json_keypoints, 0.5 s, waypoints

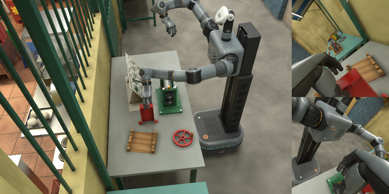R 396 -235 416, 0 -1 -100, -49 87 -1, 31, tips 16 23 123, 26 70 125, 6 70 125, -13 40 67. L 668 270 206, 2 23 -97, -5 -97 -23, 55, tips 17 -11 123, 27 -83 125, 6 -83 125, -13 -40 66. Base. Camera 692 1458 1547, -2 -68 -73, -99 12 -9
{"right": {"points": [396.1, -234.7, 535.8, 408.3, -257.5, 416.0, 383.5, -213.4, 415.7], "thumb": [16.4, 23.0, 123.0], "index": [25.6, 70.2, 124.9], "middle": [5.6, 70.1, 124.8], "ring": [-13.1, 40.0, 66.8]}, "left": {"points": [665.6, 242.0, 323.1, 666.1, 233.6, 197.7, 670.1, 306.4, 215.2], "thumb": [17.0, -11.1, 123.4], "index": [26.8, -82.5, 125.0], "middle": [5.6, -82.7, 124.8], "ring": [-13.1, -40.1, 66.4]}, "base": [0.0, 0.0, 0.000]}

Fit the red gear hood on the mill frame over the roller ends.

{"right": {"points": [396.3, -234.6, 535.6, 408.5, -257.6, 415.7, 383.6, -213.2, 415.4], "thumb": [16.5, 23.2, 123.0], "index": [25.5, 70.9, 124.5], "middle": [5.6, 70.7, 124.8], "ring": [-13.2, 40.1, 66.2]}, "left": {"points": [666.2, 241.8, 306.5, 666.8, 233.2, 181.0, 670.8, 306.3, 198.6], "thumb": [17.0, -10.9, 123.4], "index": [26.7, -82.7, 125.0], "middle": [5.6, -82.8, 124.7], "ring": [-13.2, -40.6, 66.7]}, "base": [0.2, 0.0, 0.000]}
